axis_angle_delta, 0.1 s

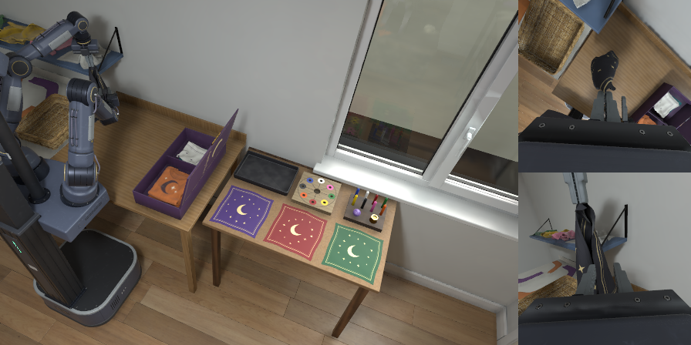R 528 36 394, 73 68 -4, 68 -73 0, 30. L 551 102 512, 8 7 -99, 56 -83 -1, 2. Base. Camera -639 -1207 1564, 64 21 -74, 39 -92 7

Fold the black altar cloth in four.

right position: 1.0 0.8 0.5; rotation: 0.45 -0.85 -0.26 0.1
left position: 0.0 0.0 0.0; gripper: 0.0
base: 0.0 0.0 0.0
